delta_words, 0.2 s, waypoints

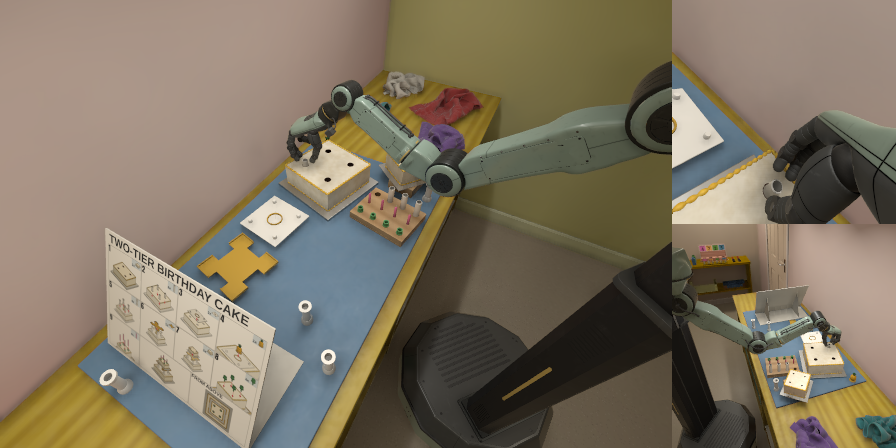R -105 652 864, -5 100 2, -94 -5 34, 30, tips 20 31 148, 31 81 150, 8 80 150, -14 48 79. Base. Camera 790, 0 75 66, 100 1 0

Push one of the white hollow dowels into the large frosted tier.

R left 4 up 10 away 1 tipaway 1 tipleft 2 close 1t500500500i501501500m500500500r500500500 B500500500
